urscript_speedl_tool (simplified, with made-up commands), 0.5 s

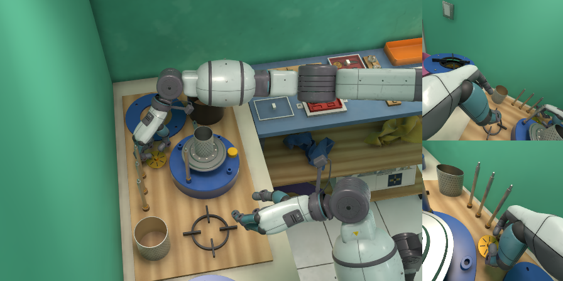R -196 1195 823, 8 99 -12, -81 0 -58, 13, tips 24 35 133, 26 81 136, 9 54 93. L 83 970 511, -53 64 55, 72 0 69, 31, tips 21 -23 153, 22 -94 155, 9 -55 93. Base. Camera 2049, -1 81 59, 100 1 0

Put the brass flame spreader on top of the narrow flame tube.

right: speedl(in_tool([-0.009, 0.001, 0.058, 0.00, 0.00, 0.00]), a=5)
right: rq_move(246)
right: set_thumb([0.000, 0.004, 0.000])
right: set_index([0.002, -0.017, 0.000])
right: set_middle([0.000, 0.000, 0.000])
left: speedl(in_tool([0.000, 0.000, 0.000, 0.00, 0.00, 0.00]), a=5)
left: rq_move(188)
left: set_thumb([0.000, 0.000, 0.000])
left: set_index([0.000, 0.000, 0.000])
left: set_middle([0.000, 0.000, 0.000])
set_base([0.000, 0.000, 0.000])
